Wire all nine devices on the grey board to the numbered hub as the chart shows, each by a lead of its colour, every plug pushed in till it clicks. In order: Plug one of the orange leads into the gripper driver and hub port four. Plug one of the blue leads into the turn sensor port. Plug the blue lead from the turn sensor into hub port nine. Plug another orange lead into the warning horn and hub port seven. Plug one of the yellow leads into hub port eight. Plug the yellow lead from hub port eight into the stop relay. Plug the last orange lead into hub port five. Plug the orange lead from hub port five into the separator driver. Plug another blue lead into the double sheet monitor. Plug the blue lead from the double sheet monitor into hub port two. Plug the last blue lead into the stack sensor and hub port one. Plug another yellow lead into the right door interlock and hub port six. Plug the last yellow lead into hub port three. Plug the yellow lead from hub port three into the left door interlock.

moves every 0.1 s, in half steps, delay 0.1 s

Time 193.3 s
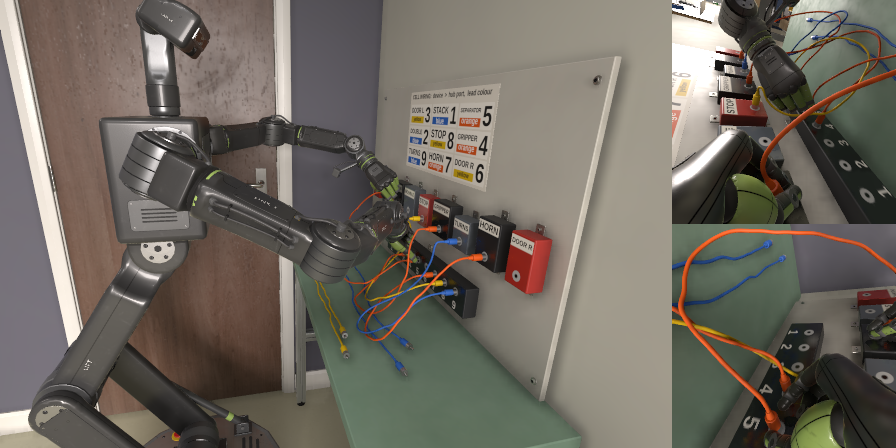C517 R557596495566574515478501597011t515528625i515565625m507543574r490540566l478539560e499557398 L548571541558581513479499598000t523455621i517449624m507455563r491457555l479458549e447518577

R503500497 L520494504t495487495i504519491
R497500495 L512496501t494490496i503517492
R489494495 L505496497t494492497i503515493
R479486493 L497496495t494492497i503514494
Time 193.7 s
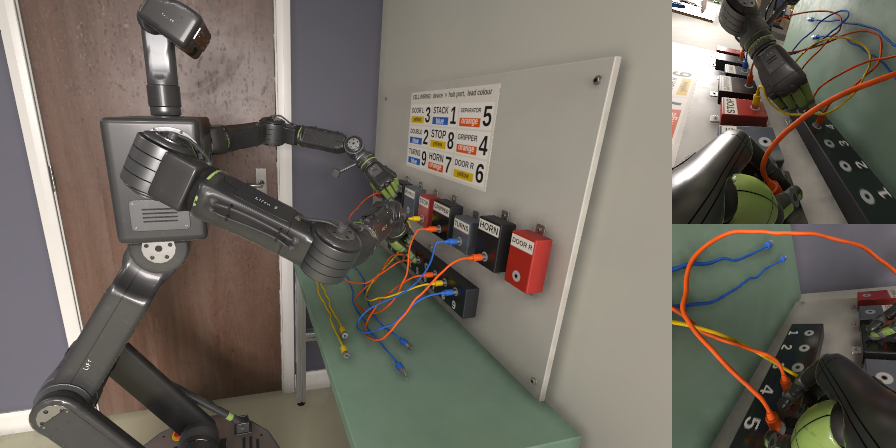C517 R556596495566574514478501597011t515528625i515565625m507543574r490540566l478539560e499558398 L548571540558581513478500597000t523455622i517449625m507455563r491457555l479458549e447518577

R468478489 L493496496t494493497
R452472485 L489498495i501513495
R434462484502502500500 L485500493t492492497r499500500
R416456482500508500500 L479502491t492494498i496510496
